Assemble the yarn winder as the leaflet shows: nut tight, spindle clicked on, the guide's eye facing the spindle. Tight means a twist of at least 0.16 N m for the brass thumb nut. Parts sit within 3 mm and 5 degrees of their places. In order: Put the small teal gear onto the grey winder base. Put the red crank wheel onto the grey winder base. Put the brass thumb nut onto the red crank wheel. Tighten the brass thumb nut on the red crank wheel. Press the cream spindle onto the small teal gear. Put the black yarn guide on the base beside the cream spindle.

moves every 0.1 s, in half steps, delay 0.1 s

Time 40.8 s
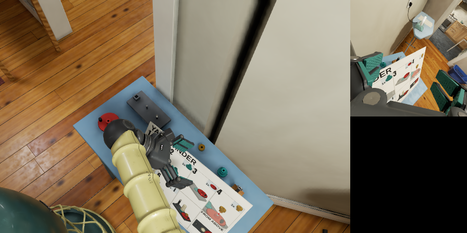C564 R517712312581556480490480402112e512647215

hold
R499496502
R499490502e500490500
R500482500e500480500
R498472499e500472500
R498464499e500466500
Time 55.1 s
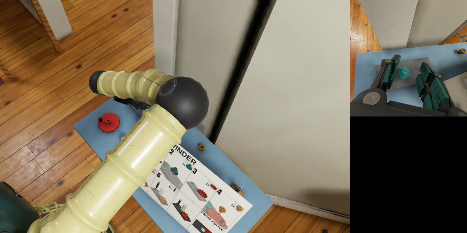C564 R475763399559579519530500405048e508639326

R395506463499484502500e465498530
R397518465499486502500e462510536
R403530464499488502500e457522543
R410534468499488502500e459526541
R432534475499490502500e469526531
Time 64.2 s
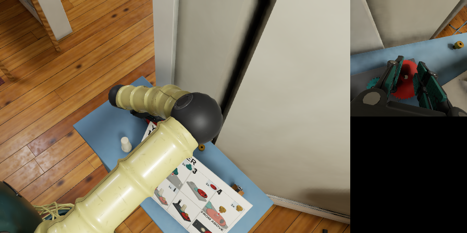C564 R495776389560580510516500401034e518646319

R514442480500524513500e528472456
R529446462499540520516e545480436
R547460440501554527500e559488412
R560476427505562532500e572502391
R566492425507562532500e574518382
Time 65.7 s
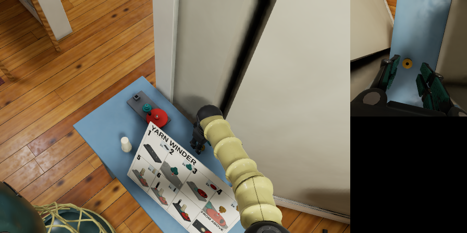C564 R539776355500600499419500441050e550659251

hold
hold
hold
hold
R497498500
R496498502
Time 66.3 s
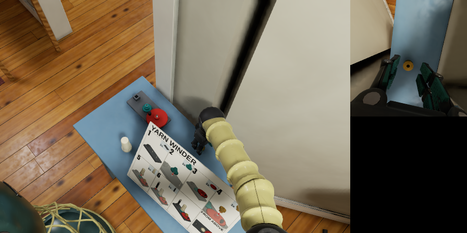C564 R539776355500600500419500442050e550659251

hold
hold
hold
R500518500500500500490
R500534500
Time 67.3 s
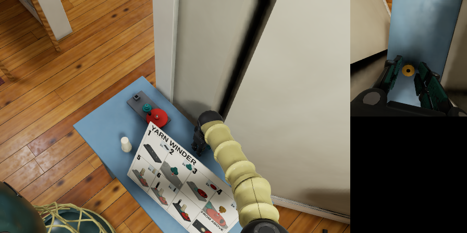C564 R539784355500600500419500442040e551663253

R500498500500500500476
hold
R500500500
hold
hold
hold
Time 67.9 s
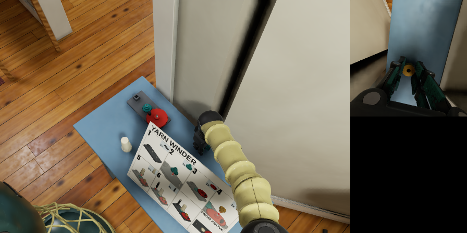C564 R539784355500600500419500442024e550663253

R489480504500492500500
R476460511500480500500
R448446525498464499500e496478515
R421446539498450499500e492478535
R409454547500442500500e488476550
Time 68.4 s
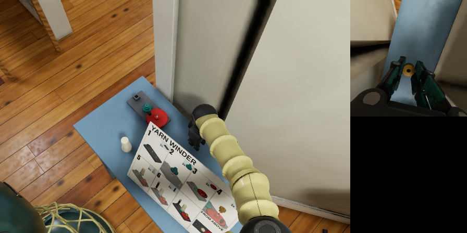C564 R529774360500600500436500423024e549658257

R407460550500438500500e486478555
R406464552500432500500e483482561
R406468555500426500500e480486569
R412476557500420500500e477492572
R417480557500414500500e476496571
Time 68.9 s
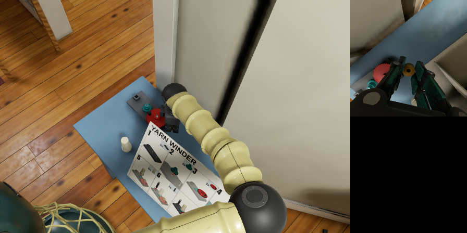C564 R504765374501600500498500400024e544653275

R434486552500412500500e478500562
R449492546502410501500e480506553
R466502542502410501500e484510541
R480508538500412500500e488516534
R493514528500424500500e491522526
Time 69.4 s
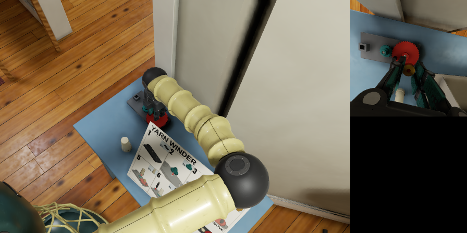C564 R491764387500600500573500431024e539655289

R503520518500438500500e497520513
R505524509502460501500
R505522504501480498500
R502512501
R500502500500498500500
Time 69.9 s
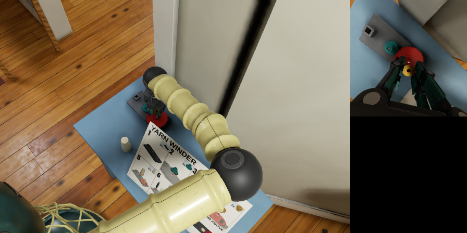C564 R492770389501600500591499459024e538659292

hold
hold
hold
hold
R497504500
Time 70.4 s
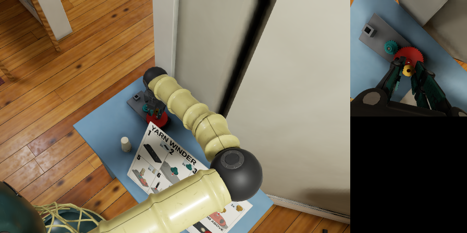C564 R492769389500600500591500459024e539659291

R497508500
R500510500
R500510500
R500514500
R500516500
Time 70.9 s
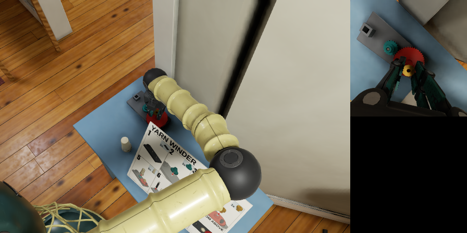C564 R492772389500600500591500459024e538661292

hold
hold
R499502502500544500500e501504498
R499502502500586500500
R499502502500602500500e499498502
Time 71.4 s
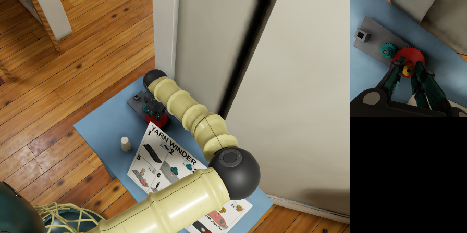C564 R492773389500600500574500433024e538661293

R499502502500604500500
R499502502500602500500e499496502
R499502502500602500500
R499502502500602500500e499496502
R499502502500602500500
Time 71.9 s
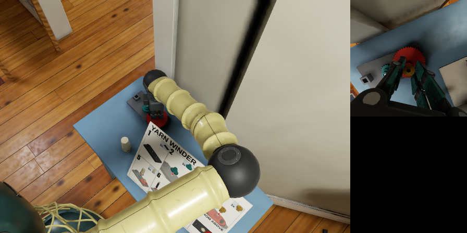C564 R492773389500600500487500401024e538659293

R499502502502602501500e499496502
R497502503500602500500e499496502
R497502503500602500500
R497500503502602501500e497494503
R499500502502604501500
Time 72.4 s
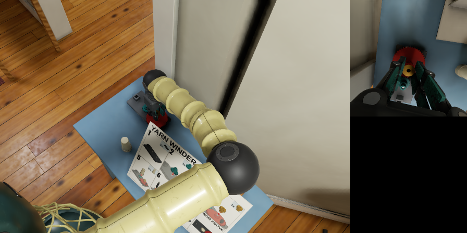C564 R492774389501600500412500453024e537657294

R499500502502602501500e497494503
R499500502502602501500e497496503
R500500503502602501500e497494503
R500500503502602501500e496492505
R500500503502602501500e496492505
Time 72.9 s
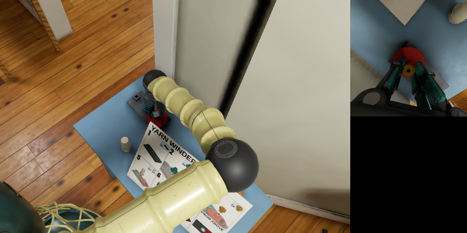C564 R492774389501600500411501546024e536654296

R500500503502602501500
R500500503502602501500e495492506
R500500503502604501500
R500498503502602501500e497488500
R500498503502602501500
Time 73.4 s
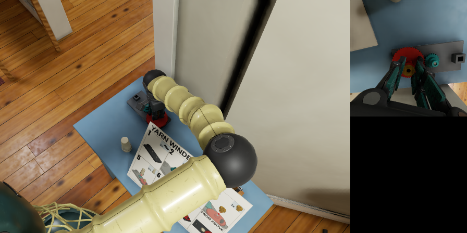C564 R492774389501600499487501599024e534651297

R500498503502602501500e496486502
R499498502502602501500e495490506
R499498502502596501512
R499498502500560500500e496488502
R499498502500522500500
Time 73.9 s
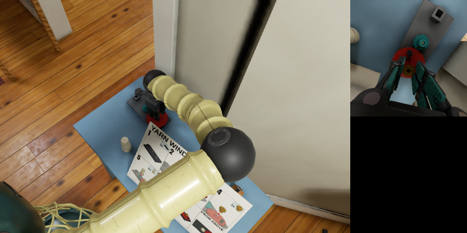C564 R492774390500600500564500577037e532648299

hold
R500500500500492500500
R500500500500454500500e505506494
R500500500500416500500e509512489
R500498500501400498500e509518492
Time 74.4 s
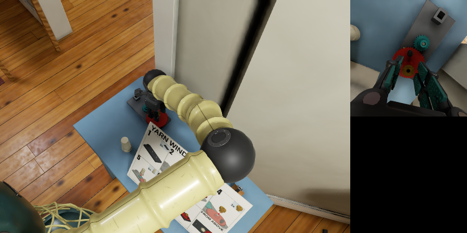C564 R492774389500600500538500593036e533649298

R500500500501400498500
R500500500500400500500e505516497
R499500502500400500500
R499500502500400500500e506512492
R500500500500398500500e508514491
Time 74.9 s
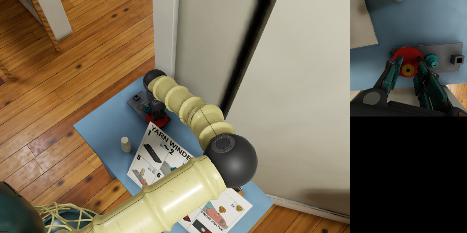C564 R492773390500600500447500585036e535653296

R498500499500400500500e506514492
R497500500501400498500e505510494
R497500500501400498500e504514498
R500500500498400499500
R500500500500400500500e503508497
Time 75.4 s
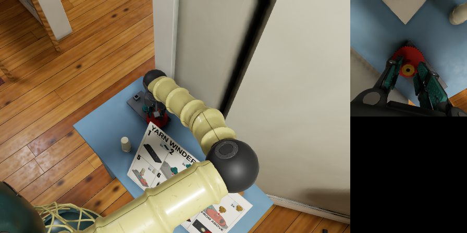C564 R492774390500600500400500507036e536656295

R500500500501400498500e504512495
R500498500501398498500e505512494
R500498500500400500500
R498502499500400500500e504510495
R497500500501400498500e504512495
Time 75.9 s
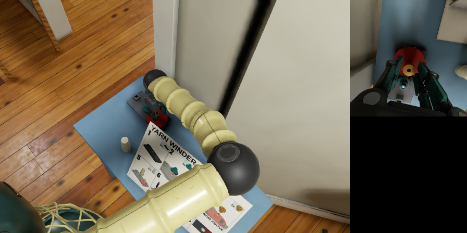C564 R492773390500600500436500423036e537658294

R498500499501400498500
R500498500500400500500e503506497
R500498500498400499500e504508495
R500500500501400498500
R499500502500400500500e503508497
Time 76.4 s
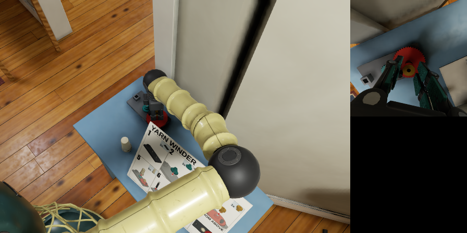C564 R492773389500600500525500403036e538660293

R500500500500400500500
R500500500500400500500e503508497
R498500499501400498500e503508497
R498500499501400498500e503508497
R500500500500400500500
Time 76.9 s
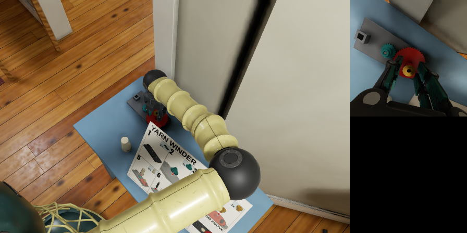C564 R492774389500600500593500463036e539662292

R500500500500422500500e500504500
R499500502500462500500
R500500500500490500500
hold
R500500500500500500476
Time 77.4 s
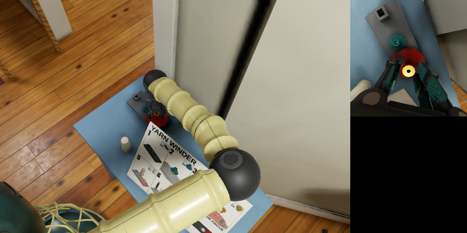C564 R492774390500600500600500499036e539662292

hold
hold
hold
hold
hold
hold
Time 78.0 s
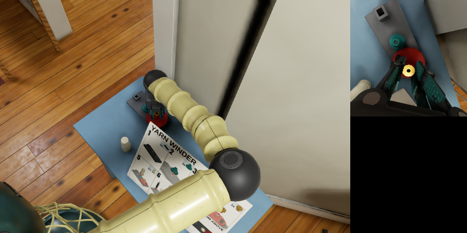C564 R492774389500600500600500498024e539662292

hold
R499498502500542500500e500498500
R499500502500584500500e500498500
R499500502500600500500
R499500502500602500500e499494502
R499500502500602500500
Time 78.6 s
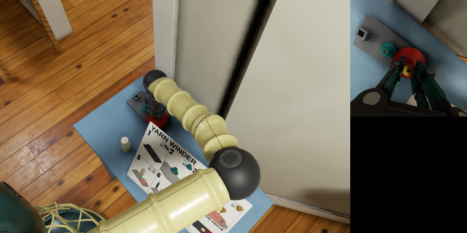C564 R492774389500600500577500436024e538661292

R499500502500600500500e499496502
R499500502500600500500
R499500502499600502500e499496502
R499500502499600502500e499496502
R499500502502600501500e499496502
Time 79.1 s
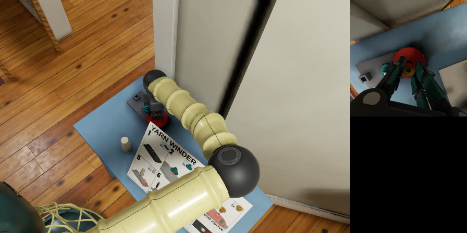C564 R492774389500600500493500400024e538660293

R499500502500600500500e499494502
R499500502500602500500
R499500502500600500500e497494503
R499500502500600500500
R499500502502600501500e497496503
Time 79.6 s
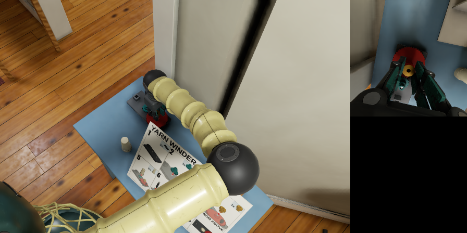C564 R492774389500600500415500447024e537657294

R499500502502602501500e499496502
R499500502502600501500
R497500500502602501500e469432531
R496500502502606501500e436380559
R497498503499608502500e425386566
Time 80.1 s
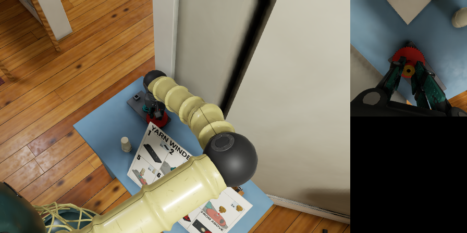C564 R492774389500600501408499540024e530644301

R499498502497606500500
R499498502498606499500
R499498502498608499500e464462528
R499498502498610499500
R499498502500610500500e460464527
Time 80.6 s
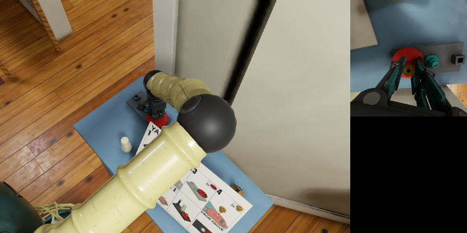C564 R492774389500600500486500599024e518629311

R499498502500610500500e459466528
R499498502500610500500
R499498502500594500512e457470527
R499496502500552500500
hold
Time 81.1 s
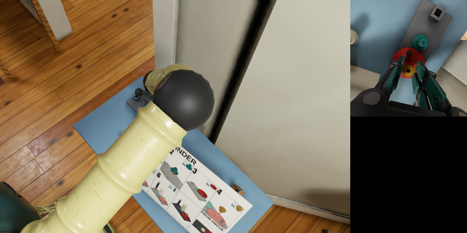C564 R492774390500600500565500576036e508622317

hold
R500502500498482499500
R499502502498440499500
R499500502500404500500e546534473
R500500497500392500500
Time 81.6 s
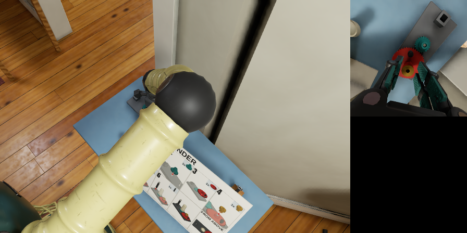C564 R492774390500600500530500595036e513625314

R501500498500390500500e545538470
R497500500500390500500e543540470
R497502500500392500500e537538474
R500502500501392498500
R500500500501394498500e525532482
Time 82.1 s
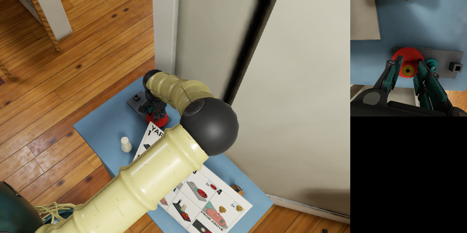C564 R492774390500600500434500575036e523634307

R498500499500394500500
R500500500500396500500e524530481
R499498502501394498500
R498500499500394500500e517526486
R500500500500394500500e517526486
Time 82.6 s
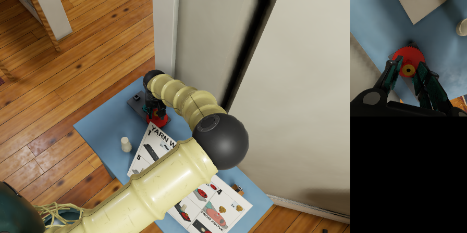C564 R492774389500600500401500485036e529642302

R500500500501396498500e516524487
R500500500501396498500
R497500500500396500500e512520489
R500500500500396500500e512522489
R500502500501394498500e512522489
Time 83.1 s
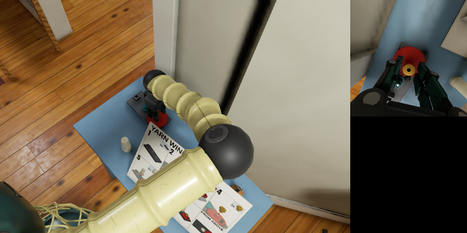C564 R492774390500600500457500410036e532647299

R500500500501394498500
R497500500500396500500e508516494
R497498500500396500500e509520492
R500500500501398498500
R500500500501400498500e506512492
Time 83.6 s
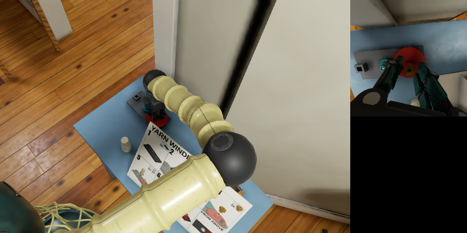C564 R492774389500600500552500414036e534652297

R500498500501400498500
R500500500500400500500e508512491
R500500500498400499500e505518497
R498502499498406499500
R500500500500440500500
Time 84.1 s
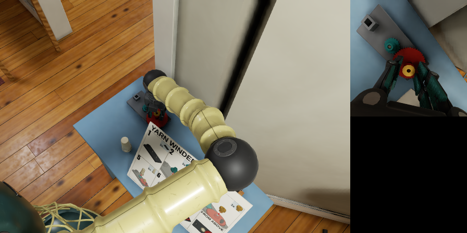C564 R492774389500600500599500489036e536655296

R499498502
hold
R500500500500500500476
hold
hold
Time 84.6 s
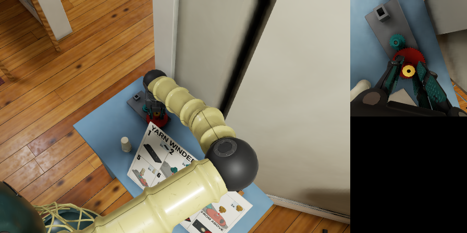C564 R492774389500600500600500499025e536655296

hold
hold
hold
R499500502500544500500e500500500
R499500502500586500500
R499500502500600500500e495490506
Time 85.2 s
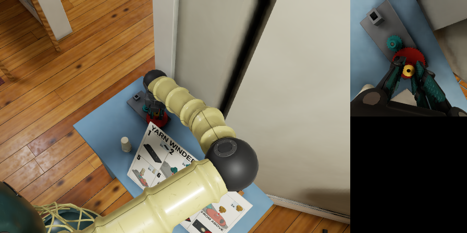C564 R492774389500600500595500468024e535654296

R499500502500602500500
R499500502502602501500e495492506
R499500502500602500500
R499500502500602500500e495492506
R499500502502602501500
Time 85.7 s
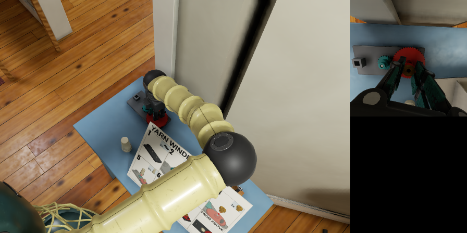C564 R492774389501600500529499404024e534651298

R499500502502604501500e495486503
R499500502500602500500
R499500502500602500500e493484505
R499500502500602500500
R499500502502602501500e491484508
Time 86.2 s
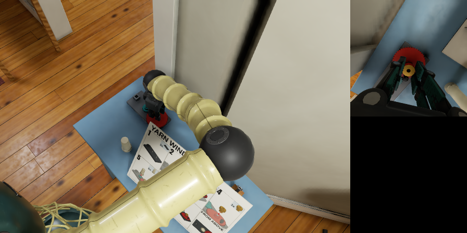C564 R492774389500600500438500422024e531646300

R499500502502602501500
R499500502500602500500e490482510
R499500502500602500500
R499500502502602501500e487478510
R499500502502604501500
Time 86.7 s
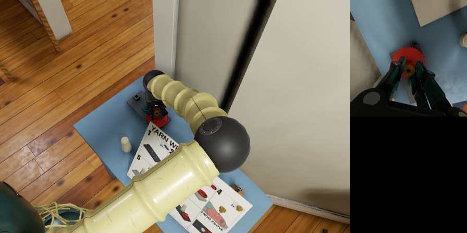C564 R492774389501600500400501506024e528641303

R499500502499608502500e483478514
R499500502499608502500
R499500502502608501500e480474515
R499500502502606501500
R499500502502606501500e474472520
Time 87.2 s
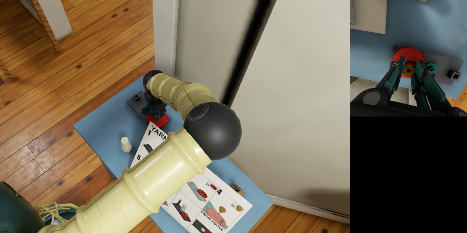C564 R492774389500600500452500588024e522634308

R499500502500608500500
R499500502500608500500e465466523
R499500502502606501500
R499500502502606501500e460466527
R499500502500608500500
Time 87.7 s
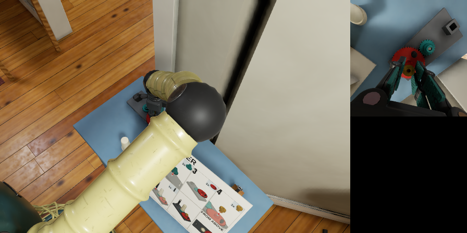C564 R492774389500600500548500587024e512625315

R499498502500594500512e456470529
R499498502500554500500
hold
hold
R500500500500486500500
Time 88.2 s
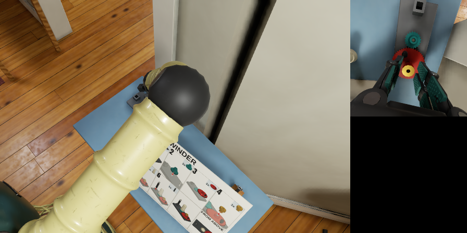C564 R492774389500600500581500558036e507621318

R499500502498444499500e525518485
R500500500500406497500e543532473
R501502498500392500500
R500502497500390500500e547538468
R497500500500390500500
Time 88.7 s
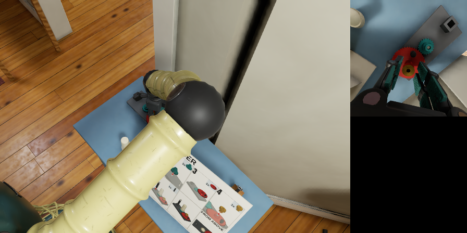C564 R492774389500600500515500599036e517628312

R497500500500390500500e537536474
R500500500500392500500
R501502498500394500500e529530477
R500500500501396498500e528532479
R499500502501396498500
